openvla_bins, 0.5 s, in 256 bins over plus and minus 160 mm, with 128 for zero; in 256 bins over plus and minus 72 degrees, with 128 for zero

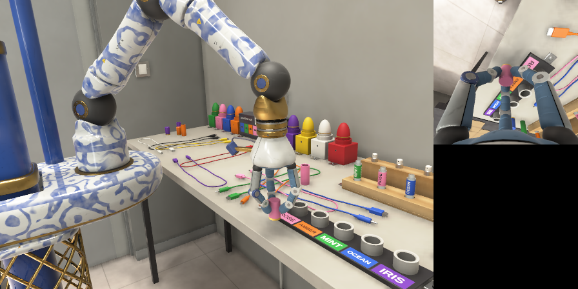R 119 125 646, 7 97 25, 87 -18 47, 19, tips 0 -16 147, 15 9 147, -16 9 147. Base. Camera 360, -7 -96 -26

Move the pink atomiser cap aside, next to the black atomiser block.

128 147 133 128 128 128 8 128 128 128 128 128 128 128 128 128 128 128 128
